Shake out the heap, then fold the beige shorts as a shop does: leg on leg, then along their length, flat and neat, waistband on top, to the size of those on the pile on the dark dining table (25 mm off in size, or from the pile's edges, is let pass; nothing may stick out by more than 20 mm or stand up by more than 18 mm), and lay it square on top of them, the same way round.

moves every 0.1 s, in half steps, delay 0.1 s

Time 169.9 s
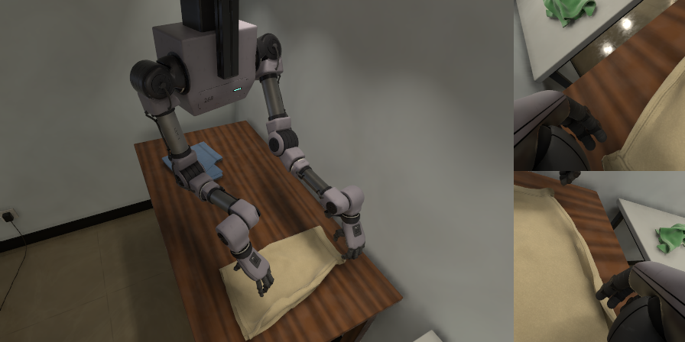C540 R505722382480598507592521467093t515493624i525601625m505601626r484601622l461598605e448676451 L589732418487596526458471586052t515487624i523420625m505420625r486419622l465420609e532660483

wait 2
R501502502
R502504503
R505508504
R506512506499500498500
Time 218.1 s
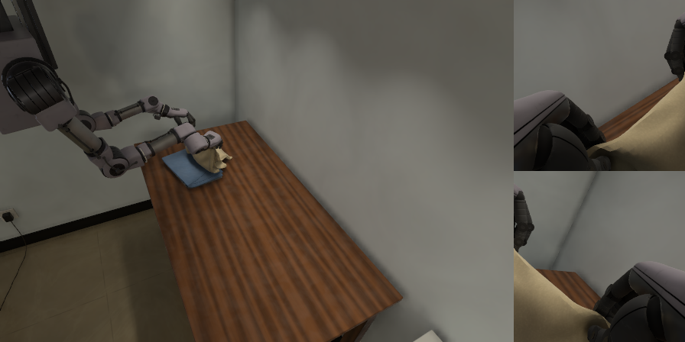C540 R452712545501590543543461581001t517547620i522563626m505563625r488556622l470557609e377672460 L420713583543590494413540471000t516454621i522440625m505438625r488444620l470444609e321672525

R474528478505498497500 L475528480501500494500
R474528478507498496500 L474528478503500493500
R476528477507500496500 L474526478503500493500
R473528477505502497500 L472528478503500493500
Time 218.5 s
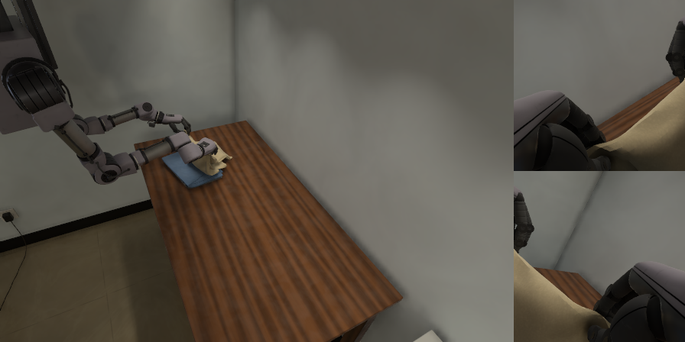C540 R447718540504588547542456580001t517547620i522563626m505563625r488556622l470557609e372674454 L415718578547588496415544472000t516454621i522440625m505438625r488444620l470444609e315675520

R474528478505504497500 L473528479503498493500
R474528478507504496500 L474528478503496493500
R473528477507502496500 L474528478503496493500
R473528477507502496500 L473528477503498493500
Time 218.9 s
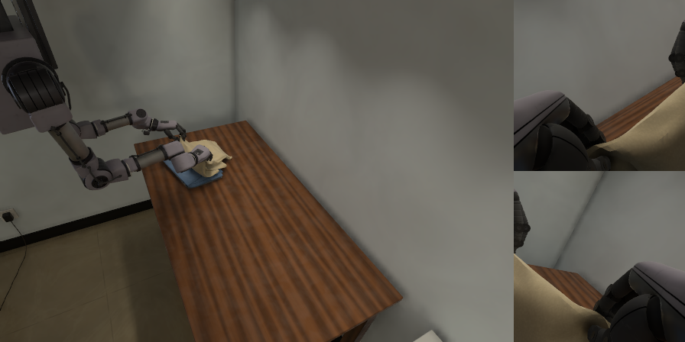C540 R442724535508586551542451577001t517547620i522563626m505563626r488556622l470557609e365676448 L409724574551586499418549471000t516454621i522440625m505438625r488444620l470444609e308676516

R474528478507502496500 L474528478503498493500
R475526480505504497500 L475526480504496495500
R477524479504506495500 L474526478504496495500
R475522480504504495500 L477522479504496495500
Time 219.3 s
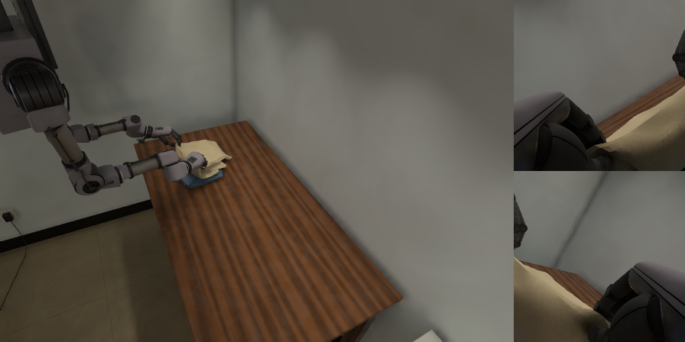C540 R436730531512584554542447573001t517547620i522563626m505563626r488556622l470557609e360677443 L404730569555584502421553470000t516454621i522440625m505438625r488444620l470444609e302677512

R478520483504504495500 L479520482505494497500
R484514486502504496500 L484516486505496497500
R487512487501504497500 L485512488503496498500
R489510490503502498500 L487508491
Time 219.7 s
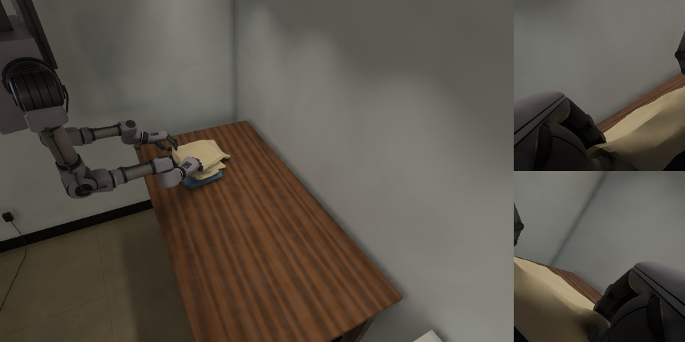C540 R432734527516582555543444571001t517547620i522563626m505563626r488556622l470557609e356677439 L400734566557582507423556470000t516454621i522440625m505438625r488444620l470444609e298677508

R490508492502502499500 L493508493501498497500
R497504495 L495504496
R498500501
L500500500
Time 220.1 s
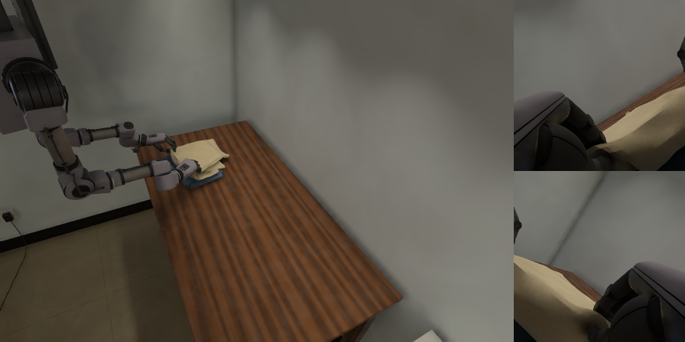C540 R431735526518581555543443570001t517547620i522563626m505563626r488556622l470557609e354677437 L398735565558581508424557469000t516454621i522440625m505438625r488443621l470444609e296677507

hold
hold
hold
R496502498502502499500 L496502498
R494506494 L494506494502498499500
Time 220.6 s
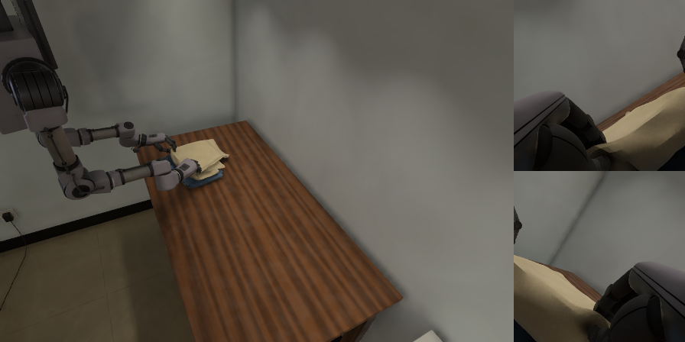C540 R431735526518581555543443570001t517547620i522563626m505563626r488556622l470557609e354677437 L398735565558581508424557469000t516454621i522440625m505438625r488443620l470444609e296677507

R489510490501504497500 L489508490503496498500
R488510489502504496500 L490510488503494498500
R486510490502504496500 L488510489
R489510490502504496500 L488512489502496499500
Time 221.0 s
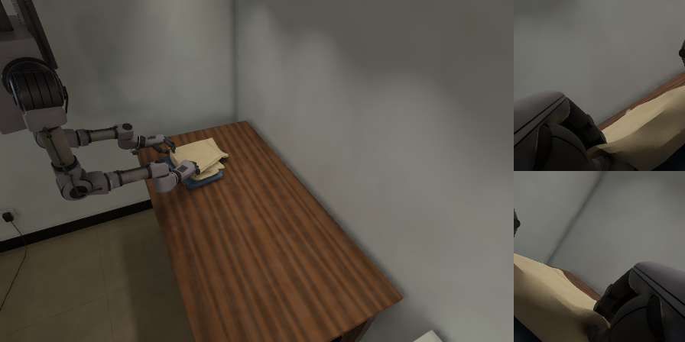C540 R429737525521580556544441568001t517547620i522563626m505563626r488556622l470557609e353677436 L397736563559580511426559468000t516454621i522440625m505438625r488443621l470444609e294677505

R487508491502504496500 L489510490503494498500
R486510490502504499500 L488510489503494498500
R488510489502506499500 L487510487502496499500
R489508490501506497500 L486510490502496499500
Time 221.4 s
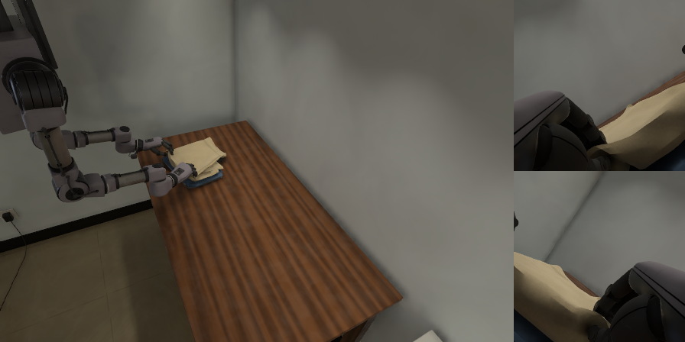C540 R427739523525579556545439565001t517547620i522563626m505563626r488557622l470557609e350677433 L394739561559579515428561467000t516454621i522440625m505438625r488443621l470444609e291677503

R487506491 L490508492502496499500
R491506494500502500500 L491506494
R495504496500502500500 L494504494500498500500
hold
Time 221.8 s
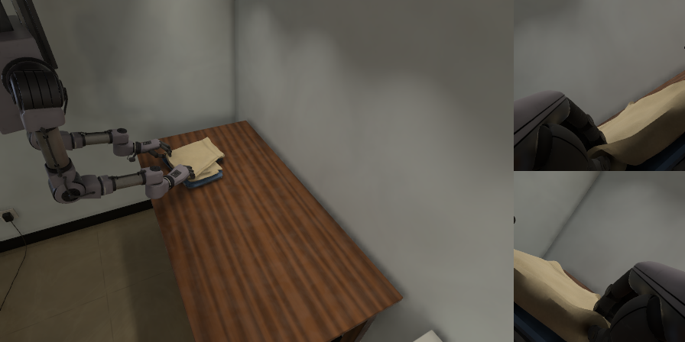C540 R425740521527578556546439564001t517547620i522563626m505563626r488557622l470557609e349677432 L393740560560578517429561466000t516454621i522440625m505438625r488443621l470444609e290677503

hold
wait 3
Rt501516492i499483494m500492496r500501500l500502501 Lt503482491i499516494m500508497r500499500l500498500
Rt499497500i500497498m500502499r499509500l498510501 Lt501501499i500502498m500497499r499491501l498489501
Rt498474504i501512500m500513500r498520500l496518501 Lt499524504i501486500m500487500r499485501l496482501
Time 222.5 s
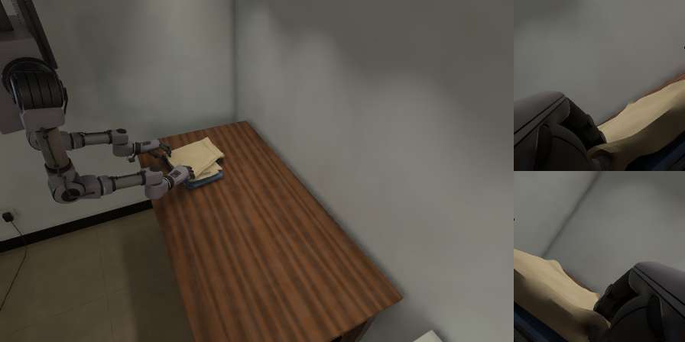C540 R425740521527578556546438564001t517547620i522563626m505563626r488558622l470558610e349677432 L392740559559578518429562465000t516454621i522440625m505438626r488441621l470443609e290676502

Rt498467504i502517500m500517500r498517499l497516500 Lt499532503i502482500m500484500r498481501l496479500
Rt499469503i502518500l498510500 L500498500t499532502i502480500m500483500r499486500
Rt500485501i501508500r499507499l498508499 Lt500516500i501490500m500492500r499491500l498492499
Rt500495500 Lt500504500i500497500
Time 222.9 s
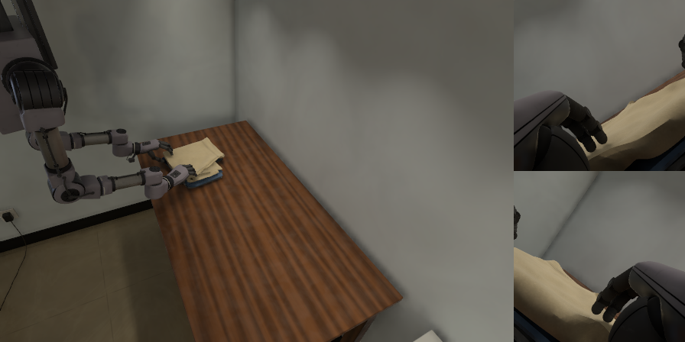C540 R424740521527578556546438564050t515515625i523580625m505580626r487576622l466576610e348677432 L392740559559578518429561465050t515486624i523421625m505420625r486422622l465421610e290676502

hold
Rt500501500
hold
R500498500
hold
R500498500 L500498500
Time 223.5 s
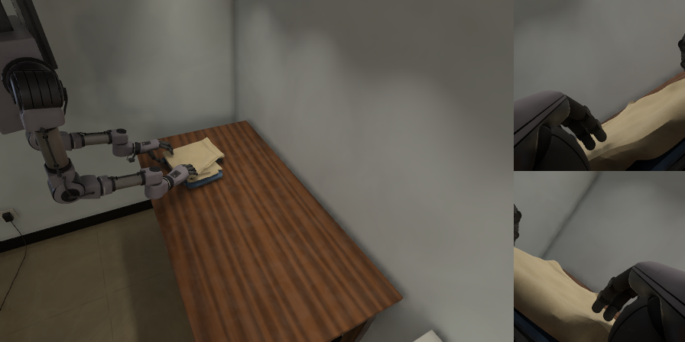C540 R425740521527578556546438564053t515513625i524580626m505581626r486580621l465581609e348677432 L392740559559578518429561465052t515487624i524420625m505419625r486419622l465419609e290676502

hold
R500498500
L500498500
R500498500
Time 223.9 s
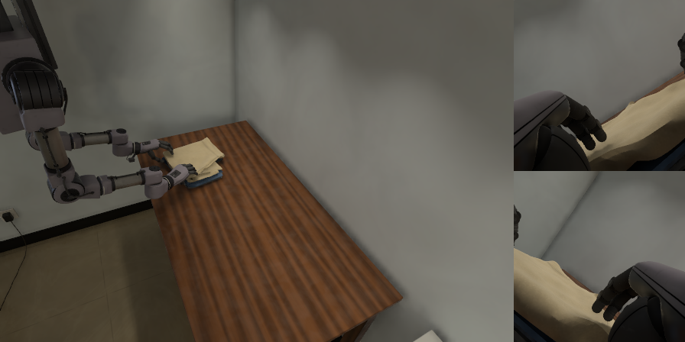C540 R425740521527578556546438564052t515513625i524580626m505581626r486580621l465581609e348677432 L392740559559579518429561465052t515487624i524420625m505419625r486419622l465419609e290676502

R500498500 L500498500
R500498500 L500498500
R500498500 L500498500
R499498498t500497500i500502500m500502500r500503500l499502500 L499496498t500503500i500497500m500498500r500497500l499497500
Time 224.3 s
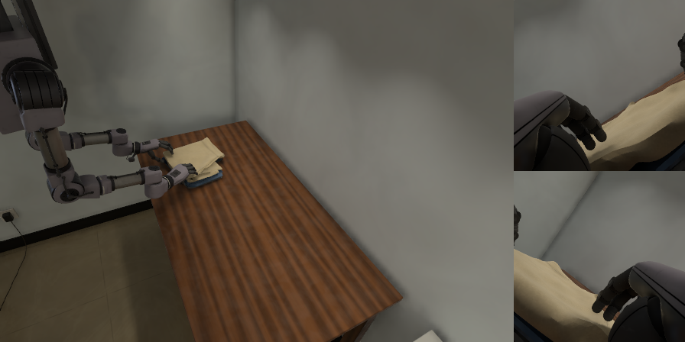C540 R425739521527578556546439564052t515513625i524580626m505581626r486580621l465581609e348677432 L392739559559578518429561465052t515487624i524420625m505419625r486419622l465419609e290676501

R496496493 L492496495
R490494488i500502500 L486494493t500502500i500498500m500498500
R486490483 L480492491
R484488479 L479488490
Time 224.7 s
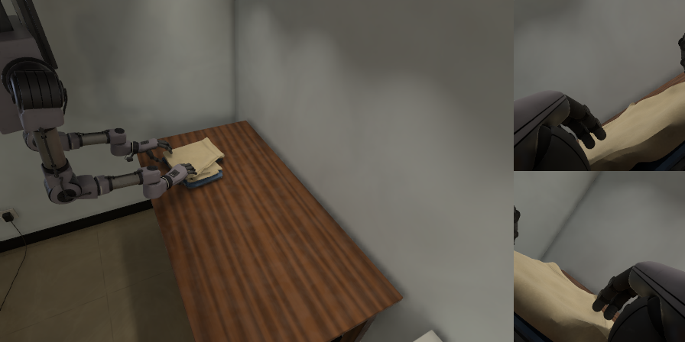C540 R423738519527578556546439564057t515511625i524582626m505582626r486583621l464583609e346677431 L390738558559578518429561465057t515489624i524417625m505418625r486417622l464416609e288676500

R486484478 L478484488
R485480476 L475480487
R483476477 L475476487
R484472479 L475472487
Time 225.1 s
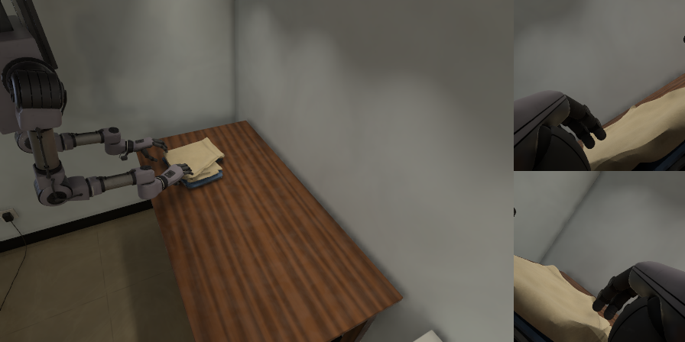C540 R420734515527578556546439564057t515511625i524582626m505583626r486583621l464583609e341675427 L385734556559579518429561465057t515489624i524417625m505417625r486417622l464416609e284675495

R486470483 L479470490
R490476488 L487474494
R497488495
hold
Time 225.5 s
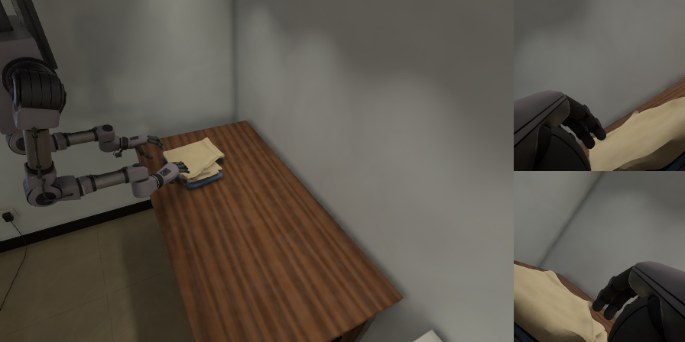C540 R417729511527579556546439564057t515511625i524582626m505583626r486583621l464583609e334673424 L381729554559579518429561465057t515489624i524417625m505417625r486417622l464416609e281672489

hold
R500500500
L497500499
R502496496498500501500 L495496503499502503500
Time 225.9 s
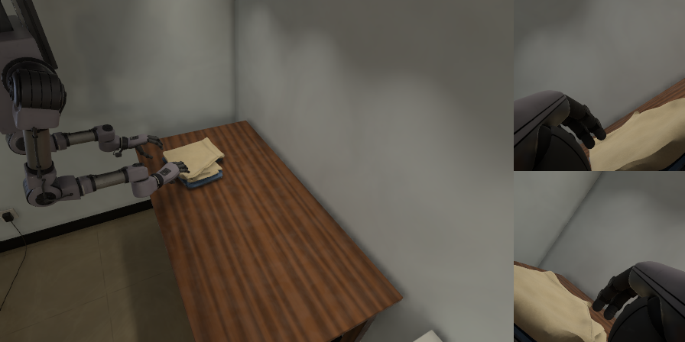C540 R417729511527578556546439564057t515511625i524582626m505583626r486583621l464583609e335673424 L381729554559578518429561465057t515489624i524417625m505417625r486417622l464416609e281672489

R507490488493498504500 L489492509498504508500
R511484481487496506500 L483484518497506514500
R517478475484496508500 L479478523496506517500
R519474474482496509500 L478476528496508519500
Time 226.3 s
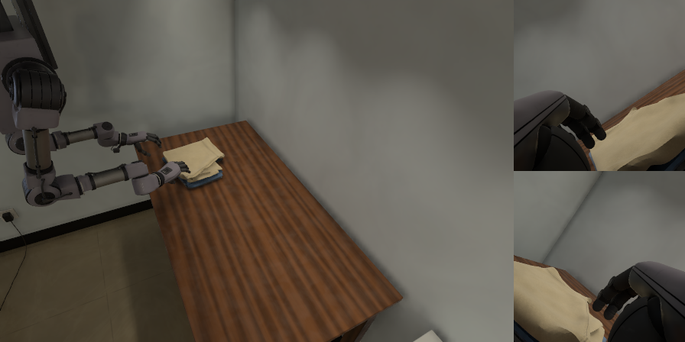C540 R419727508524583551547444569057t515511625i524582626m505583626r486583621l464583609e334673424 L378727556554583514424556467057t515489624i524417625m505417625r486417622l464416609e280672489

R521472473479496508500 L479474530492508521500
R518470479478496510500 L482472531493508523500
R516468485477496512500 L485468529493508523500
R515468490479496511500 L491466527495506522500
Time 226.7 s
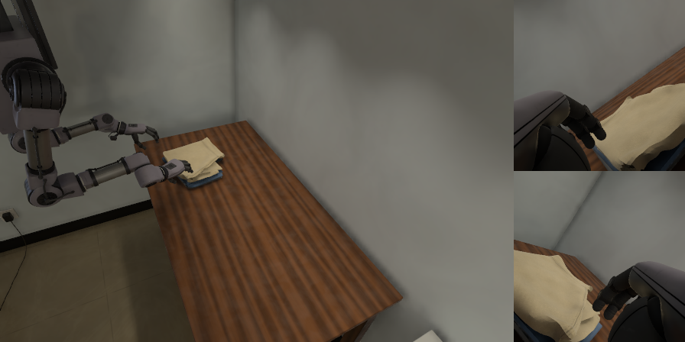C540 R422721502515591539548459578057t515511625i524582626m505583626r486583621l464583609e336674425 L373721562541591507414541470057t515489624i524417625m505417625r486417622l464416609e280673493

R516466492478498510500 L495466525496504524500
R517466494477498508500 L497466525495502525500
R519466497477498508500 L500466526495502525500
R524464501478498510500 L503464527496502524500
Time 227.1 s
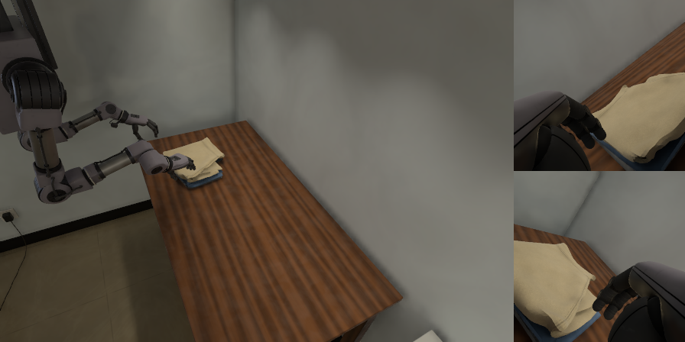C540 R426713500507597521549478585057t515511625i524582626m505583626r486583621l464583609e341676432 L371713568522597502407522471057t515489624i524417625m505417625r486417622l464416609e286676501

R525464503478498510500 L504464526496502524500
R527464504478496510500 L507462526495502525500
R528462506476496511500 L511460529496502527500
R531460508478498510500 L516460528496502524500
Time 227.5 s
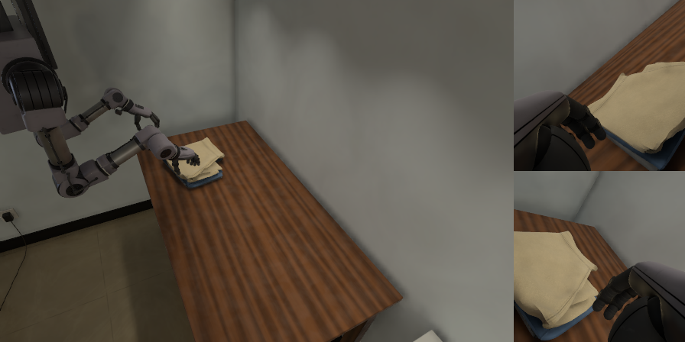C540 R432705500499600505548496588057t515511625i524582626m505583626r486583621l464583609e352677441 L372705574504600499404504472057t515489624i524417625m505417625r486417622l464416609e298677509

R533458510478498510500 L517460527495502525500
R532460513478498510500 L519460526495502525500
R534458516478498510500 L524456527495504525500
R534460516479498508500 L525458524496504524500
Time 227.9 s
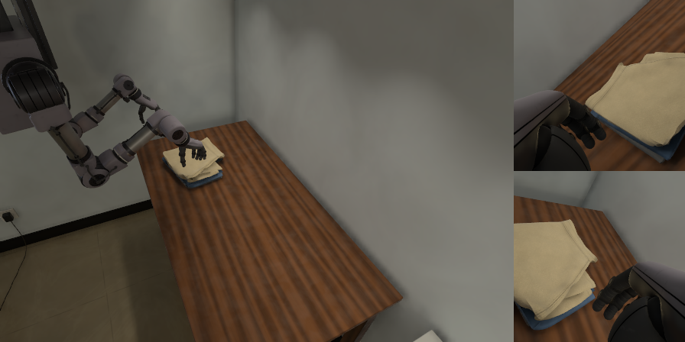C540 R438697501493599490547512588057t515511625i524582626m505583626r486583621l464583609e363676450 L375698579489599495404488473057t515489624i524417625m505417625r486417622l464416609e309676517

R530464514479498508500 L523462521497502521500
R524472511484498505500 L520472516498502515500
R515480509490498504500 L515480512498500511500
R505490504 L505490504
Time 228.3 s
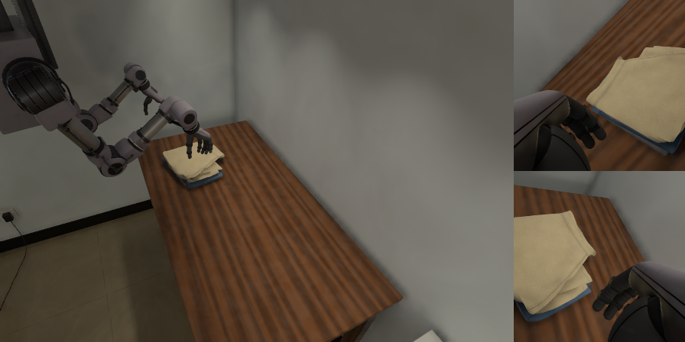C540 R443690504489597478545525586057t515511625i524582626m505583626r486583621l464583609e375672461 L379690583475597494407474475057t515489624i524417625m505417625r486417622l464416609e323671525

R504496502498500501500 L503496501
hold
hold
Li500499500
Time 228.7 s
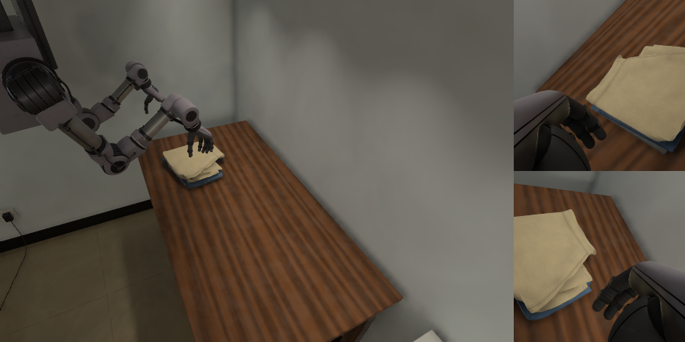C540 R444689504488596476544527586057t515511625i524582626m505583626r486583621l464583609e377670463 L380689583474596493407473475057t515489624i524417625m505417625r486417622l464416609e325670526

Lt516492501i501490499m500495501
Lt542471494i503471495m500480501r499489500l499497499
Lt553448478i505451481m500453494r497471497l497487495
Lt537432461i505454475m500446485r495453486l495476489
Lt496431456i503474482m500458481r495453478l494471483
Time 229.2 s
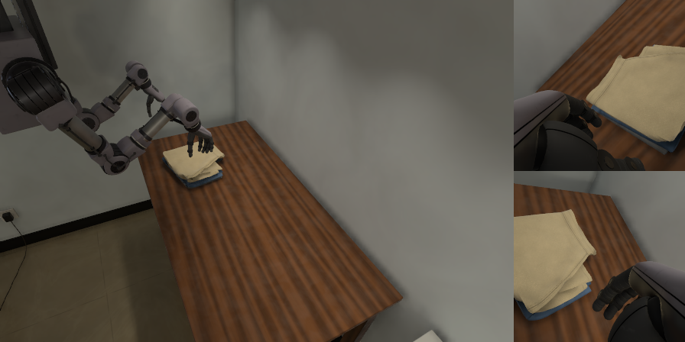C540 R444689504488596476544527586057t515511625i524582626m505583626r486583621l464583609e377670463 L380689583474596493407473475058t566453613i528378615m505383625r484396621l462408607e325670526

Lt484455470i501490491r497474485l495476482
Lt484480487i501494494m500490491r499490492l497485487
Lt493495497m500493493r499494494l498493492
Ri500501500 Lm500494494
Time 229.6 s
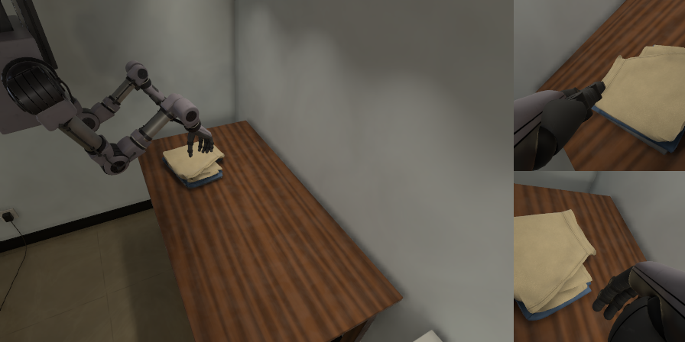C540 R444689504488596476544527586057t515511625i524582626m505583626r486583621l464583609e377670463 L380689583474596493407473475026t558398575i530360600m505352608r481361603l456380588e325670526

Rt516507501i501510499m500505501r500501500 Ll500498498
Rt543530493i503529494m500516501r499512501l499504499 Lr500498497l500498498
Rt553554477i505548482m500549493r497533496l497515495
Rt536570460i505547474m500555484r496543489l494526488 Ll500499498
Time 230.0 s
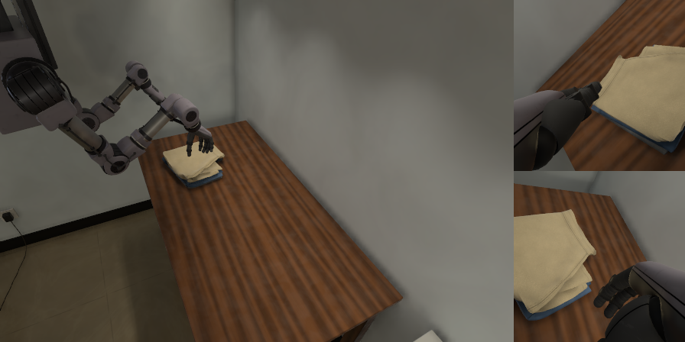C540 R444689504488596476544527586058t534518625i525594625m505589627r486586622l464584609e377670463 L380689583474596493407473475030t556396575i530357597m505347602r480355598l456378586e325670526

Rt498567457i503528480m500545480r495546478l493530481 Lr500499498l500499498
Rt486542471i502513488r497529481l495521484
Ri501506494m500510491l497511490 Ll500499499
Rt492506497m500507493r499505493l499506493
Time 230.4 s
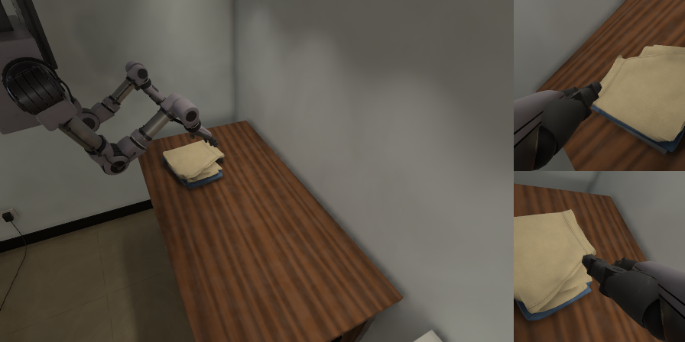C540 R444689504488596476544527586031t564597578i530640600m505647609r480641603l457616592e377670463 L380689583474596493407473475030t556396575i530357597m505347602r480357600l456379587e325670526

R499502498t495503498i500501499r500504496l499504496 L500502500500502500500r500497497l500498498
R494508499502496499500 L498508494501504497500l500498498
R487518499506492498500r500503496 L494518487500506493500r500497497
R479530497512488497500r500502497 L492530479501510487500r500498497
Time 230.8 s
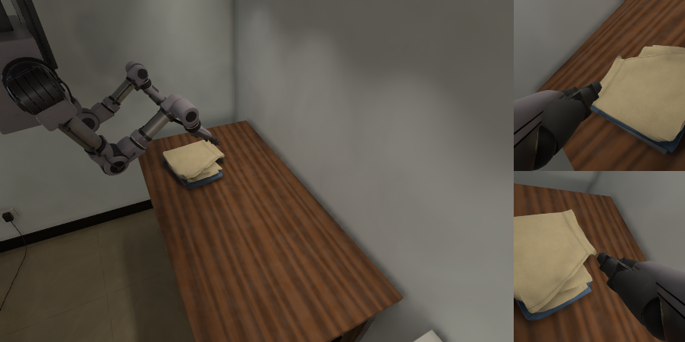C540 R443690504489597477543526587030t555604574i530643597m505653602r480644599l456622585e375671461 L380691583475597494406474477030t556396575i530357597m505347602r480355598l455377584e323671525

R475538497517484496500r500501499 L491540475502516485500
R470546498518480495500 L491548470501518483500
R469550501518478495500r500499501 L493552471500520478500r500499498l500501500
R471552502518480495500 L493552471500520478500r500499498
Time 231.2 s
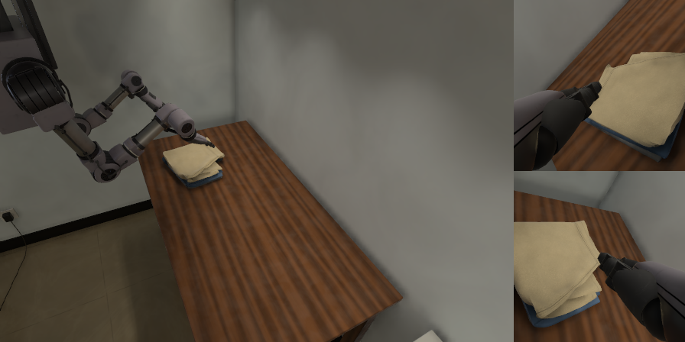C540 R439698504493599486533515593030t555604574i530643597m505654602r480646597l456622585e369674454 L378698578484599497402484486030t556396575i530357597m505347602r480356599l455376584e316674520

R473550503521480496500 L496552472500520478500r500498497l500501501
R476550503521478496500 L500552474502520477500r500497497
R480550506520478494500 L501552476502518477500
R484550508520478494500 L502550477500518478500
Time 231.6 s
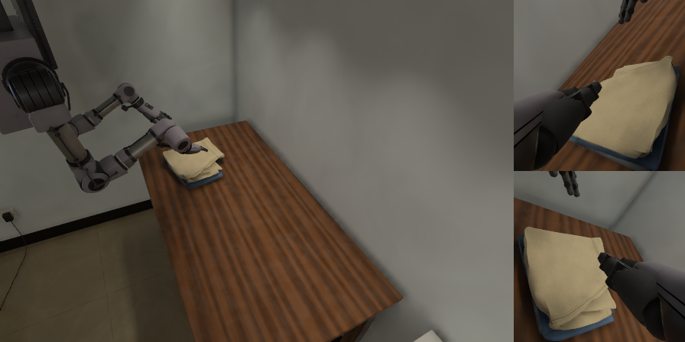C540 R432710505498600501516499599030t555604574i530643597m505654602r480645597l456622585e363677442 L378711571502600499400502503030t556396575i530357597m505347602r480356599l456378585e301677515

R486548511521478496500 L504550481500520478500r500498497
R490550514521478499500 L508550483497522481500r500499499
R491550515519476500500 L509550485495524482500r500501500
R494548516518476503500 L513546487495524484500
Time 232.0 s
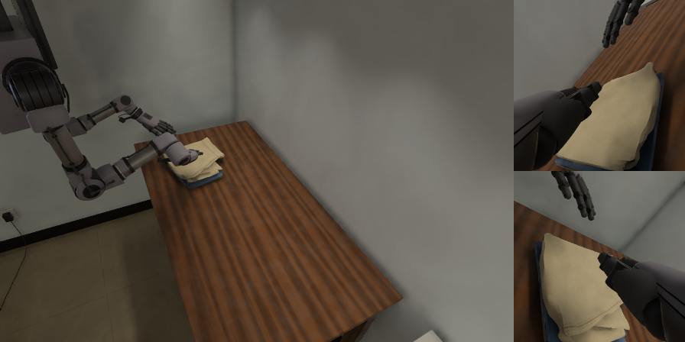C540 R429721509499599515499485599030t555604574i530643597m505654602r480645597l456622585e365678435 L380722567516599496403516518030t556396575i530357597m505347602r480354596l456378585e294678518

R494548516517476504500 L514546489493524485500r500501501
R496548517517476504500 L518548491492524484500
R497548521518476505500 L522546493494524483500
R498546523517476504500 L523546495495524484500
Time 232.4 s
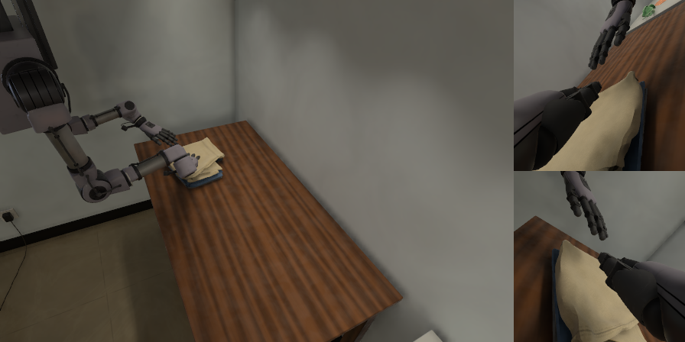C540 R428731513493596527482472594030t555604574i530643597m505654602r480645597l456622585e374677435 L384732564526596488410528534030t556396575i530357597m505347602r480355597l456378585e296677526

R500546522517476504500 L526546496493524485500
R501544523515476505500 L525542498493522485500
R502538522514478503500 L525536498494520487500
R504528517511484502500 L521528499496516490500
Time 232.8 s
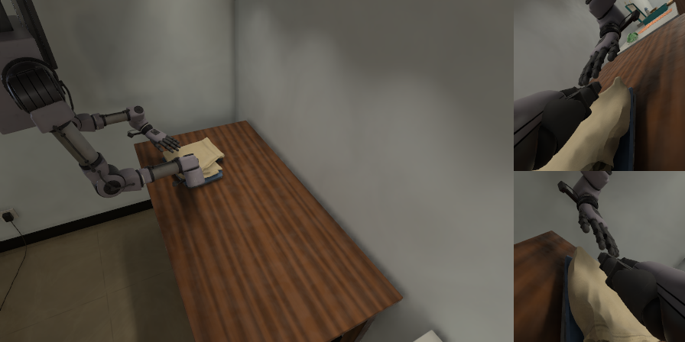C540 R427740517486593535469462587030t555604574i530643597m505654602r480645597l456622585e382675440 L389740563533592480420538546030t556396575i530357597m505347602r480355598l456378585e302676534

R502520511508490502500 L514518500497512492500
R500510504 L506510498
hold
hold
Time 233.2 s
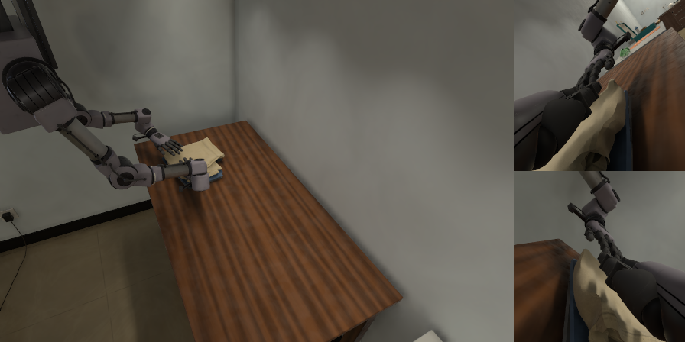C540 R428744520482590540462456581030t555604574i530643597m505654602r480645597l456622585e390672446 L392744563536590475427544552030t556396575i530357597m505347602r480355598l456378585e309673540

hold
R501502502 L501502502
R501504502 L501504502
R501506502 L504506502
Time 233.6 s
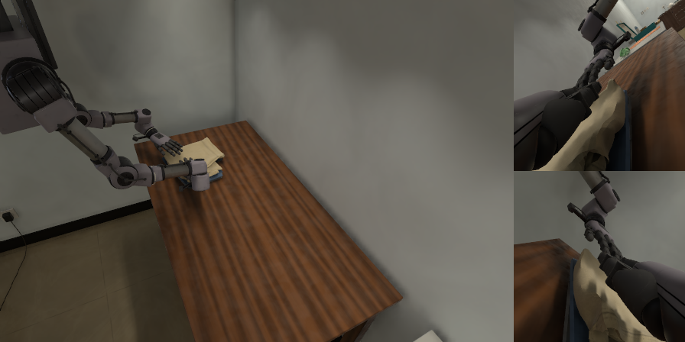C540 R428745520482590539462456582030t555604574i530643597m505654602r480645597l456622585e390671446 L392745563536590475426544552030t556396575i530357597m505347602r480355598l456378585e310673541

R501508502 L504510502
R502510503 L504514502
R502512503 L504514502
R502512503 L504512502
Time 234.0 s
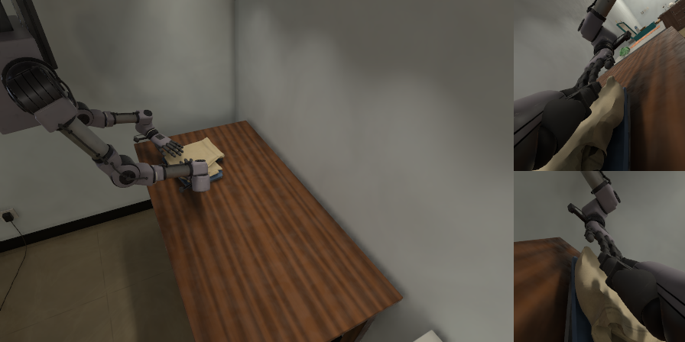C540 R428747521482590540462456582030t555604574i530643597m505654602r480645597l456622585e392670448 L393747563536590475427544552030t556396575i530357597m505347602r480355598l456378585e313671543

R501512502 L501512502
R501512502 L500514500
R500512500 L500514500
R500510500 L500514500
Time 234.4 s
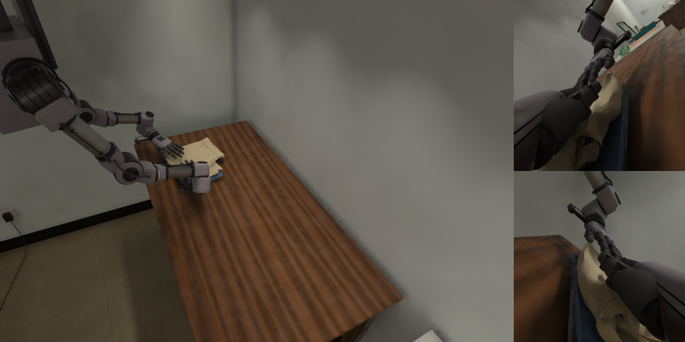C540 R428749521482590540462456582030t555604574i530643597m505654602r480645597l456622585e394669450 L393749564536590475426544552030t556396575i530357597m505347602r480355598l456378585e314671544

R500510500 L500512500498498501500
R501512502 L500512500
R500512500 L496514498500500500500
R500510500 L495510496
